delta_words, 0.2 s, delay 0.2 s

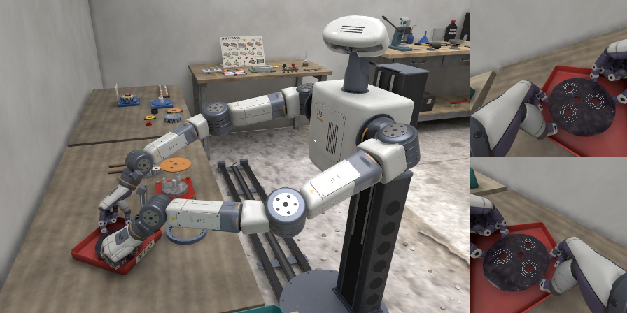R -377 686 897, 13 94 -31, -92 0 -38, 27, tips 14 18 124, 14 77 125, 7 44 73, -10 40 65, -22 39 58. L -327 686 772, -13 94 32, 92 -1 38, 27, tips 14 -18 124, 15 -76 125, 6 -44 73, -10 -41 65, -21 -39 58. Base. Camera 705, 0 44 90, 100 1 0

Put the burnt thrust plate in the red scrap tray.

R left 2 up 1 away 4 tipaway 0 close 1t501501501i501499500m500500499r500500499l501500501 L right 3 near 4 tipaway 0 close 2t502499500i500501500m500500500l500500500 B500500500
